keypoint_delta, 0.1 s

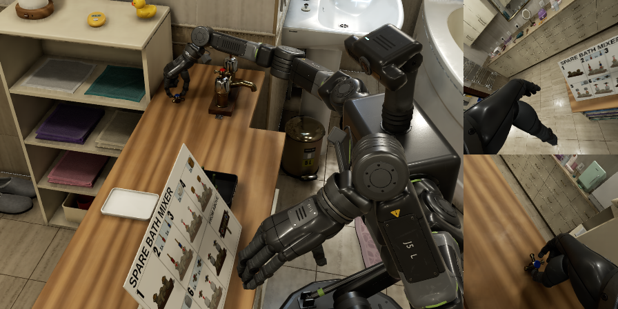R -171 1000 1546, 0 100 0, -95 0 -30, 18, tips 15 24 125, 16 70 126, 7 44 74, -10 40 66, -21 39 59. L 91 624 499, 0 100 0, 99 0 16, 96, tips 15 12 123, 21 -106 124, 4 -106 125, -13 -107 122, -28 -104 102. Base. Camera 1838, 1 64 77, 100 -2 0

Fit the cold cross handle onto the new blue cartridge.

R499516501496499498505499501t500501500i500499500m499500500r500499500l500501500 L500500500500500500500500500
